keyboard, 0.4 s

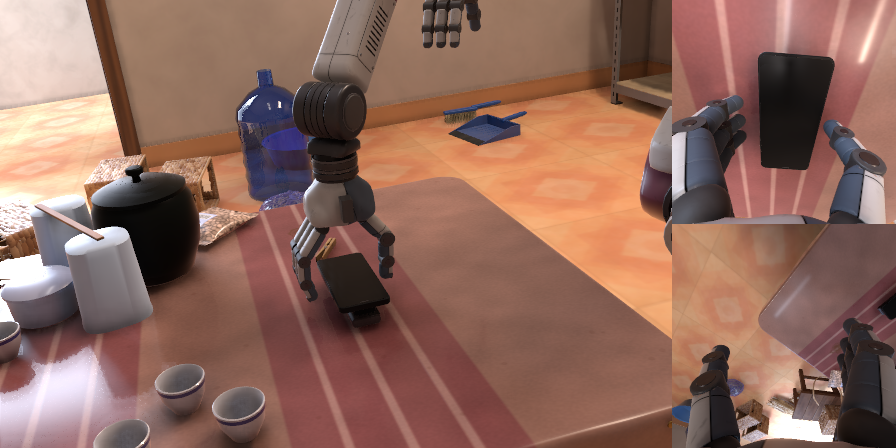R 187 176 1171, 0 100 0, -52 0 -85, 126, tips 0 -75 145, 23 74 147, 0 74 147, -23 74 147. L -37 439 837, -2 100 0, 97 2 23, 92, tips 0 57 146, 23 -54 147, 0 -53 147, -23 -54 147. Camera 901, -5 40 92, 99 11 0

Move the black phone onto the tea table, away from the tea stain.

L> f1 x23 thumb 0 -15 -1 index 0 15 0 middle 0 13 0 ring 0 15 0
